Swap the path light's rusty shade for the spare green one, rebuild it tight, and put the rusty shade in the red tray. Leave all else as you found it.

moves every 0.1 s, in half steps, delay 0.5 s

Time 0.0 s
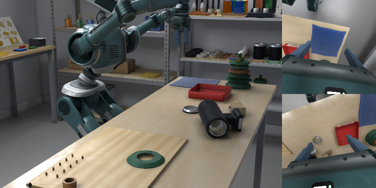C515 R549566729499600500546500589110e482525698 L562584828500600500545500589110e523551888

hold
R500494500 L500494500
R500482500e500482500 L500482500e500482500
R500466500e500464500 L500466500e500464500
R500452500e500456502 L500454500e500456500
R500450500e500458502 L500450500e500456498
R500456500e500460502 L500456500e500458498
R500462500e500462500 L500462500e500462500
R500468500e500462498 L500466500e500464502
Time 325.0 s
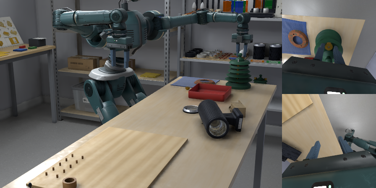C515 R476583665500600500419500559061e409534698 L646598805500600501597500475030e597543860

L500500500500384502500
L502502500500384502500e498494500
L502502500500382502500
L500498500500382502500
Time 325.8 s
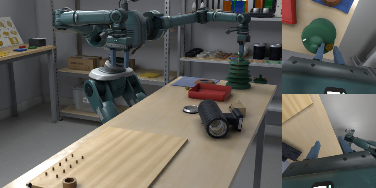C515 R476583665500600501419499559061e409534698 L646598805499600500514500599030e597542860

L500502500500384502500e498494502
L500504500500384500500
L500502500500382500500
L502504500500390502500e498494500
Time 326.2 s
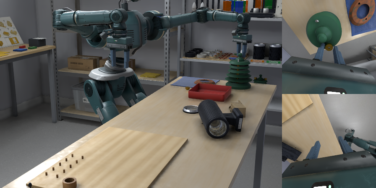C515 R476583665500600501419499559061e409534698 L646597805500600499423500564030e596541861

L500502500500432502500
L500500500500478500500
hold
hold
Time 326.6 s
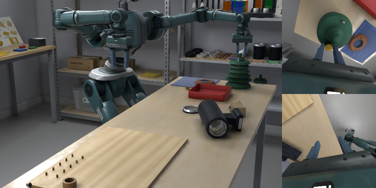C515 R476583665500600500419500559061e409534698 L646598805501600499400501492030e596541861

L500500500500548498484
L500500500500596498500
L498500500500610500500e500502500
L498500500500612500500
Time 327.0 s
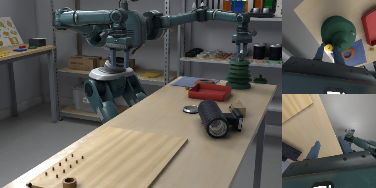C515 R476583665500600501419499559061e409534698 L646598805500600499407500462030e596540861

L500500500500612500500
L500500500500614498500
L500500500500612498500e500498498
L500500500500614498500
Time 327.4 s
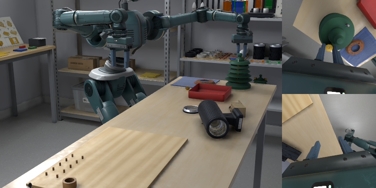C515 R476583665500600501419499559061e409534698 L646598805500600499402500518024e596541861

L500500500498614498500
L500500500498612500500
L500502498500614498500e502500494
L500502498500614498500
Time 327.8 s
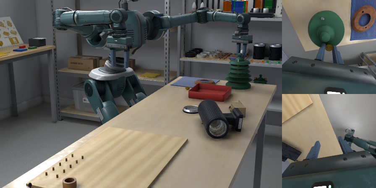C515 R476583665500600501419499559061e409534698 L646598805499600500450500586024e596541861

L500502498500612498500
L500502498502614498500e500498496
L500502498500614498500
L500502498500612498500
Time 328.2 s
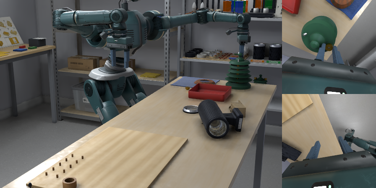C515 R476583665500600500419500559061e409534698 L646598805499600500534501594024e597542861

L500502498500612498500
L500502498500612498500e500502502
L500502498500614498500
L500502498498614498500
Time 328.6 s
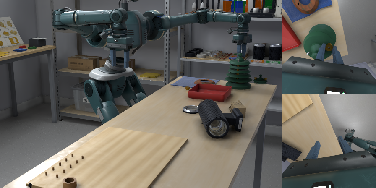C515 R476583665500600500419500559061e409534698 L646598805499600501593501536024e597543860

L500502498498612498500e500498504
L498502498500614498500
L498502498500614498500
L498502498498606500500
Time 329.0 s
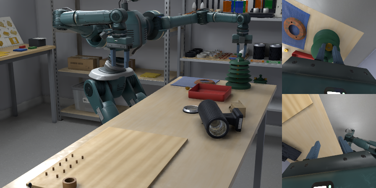C515 R476583665500600500419500559061e409534698 L646598805500600502588501452024e597544860

L498502498500566500500
L496502498502526500500
hold
hold
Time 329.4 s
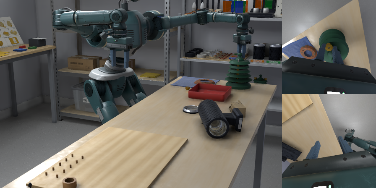C515 R476583665500600501419499559061e409534698 L646598805502600500513500401024e597544861

L496502498500538502500e500496498
L496502498500576500500
L496502500502586500500
L498502500500582500500
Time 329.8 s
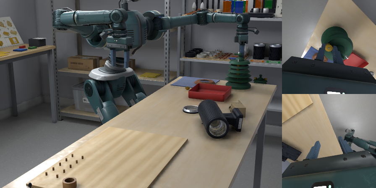C515 R476583665500600501419499559061e409534698 L646598805502600500493500400024e597545861

L498502498500552500500
hold
hold
hold
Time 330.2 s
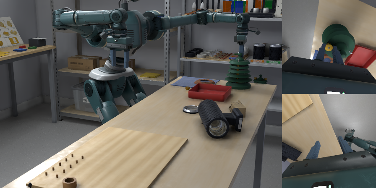C515 R476583665500600500419500559061e409534698 L646598805501600500451501413024e597545861

L498502500502504500510
L498500500502504500508
L496500500
L494496496
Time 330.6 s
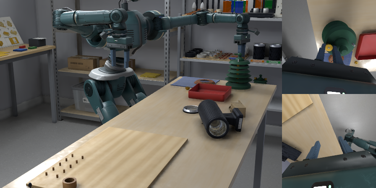C515 R476583665500600500419500559061e409534698 L646598805501600499434500425024e597545862

L494478496e500486494
L494458496500496502500e498478494
L484446495500466502500
L467444488500432500500
L441464481500416500500
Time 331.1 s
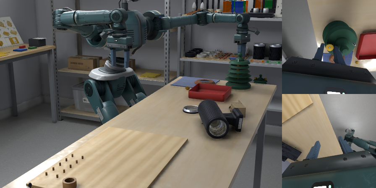C515 R476583665500600500419499559061e409534698 L646598805502600499433501426031e597545862

L423490480500410502500e493492522
L413500477500404502500e493492520
L409500475500402502500e495494514
L407500473500402502500e498494506
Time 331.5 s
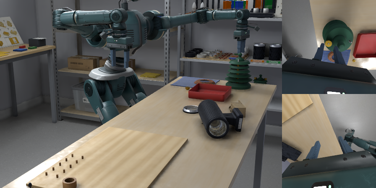C515 R476583665500600500419499559061e409534698 L643589804501600500447500415032e596541862

L409502473500402502500e498490500
L409502473500402502500
L409500475500400502500
L409500475500402502500
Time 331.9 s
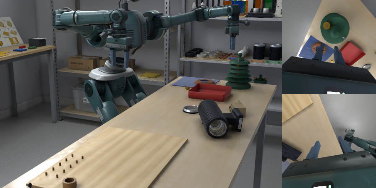C515 R476583665500600501419499559061e409534698 L624586798502600501523500403032e595539866

L411502473500402502500e501482476
L415506473500402502500e500476472
L417512475500400502500e500478470
L423520478500396502500e500484468
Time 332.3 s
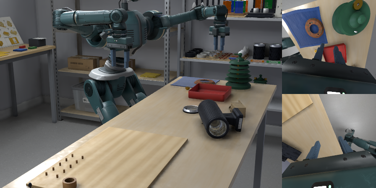C515 R476583665500600501419499559061e409534698 L603586792501600501583499445032e595537865

L435530480500396502500e500486468
L445540485500398502500
L453548485500396502500
L463560488500396502500
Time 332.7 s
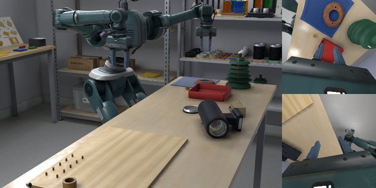C515 R476583665500600501419499559061e409534698 L584587786500600501599499516032e595533859

L473570490500396500500e505508474
L482580495500396500500e504512472
L490586497498398500500e505522474
L496592498498406500500
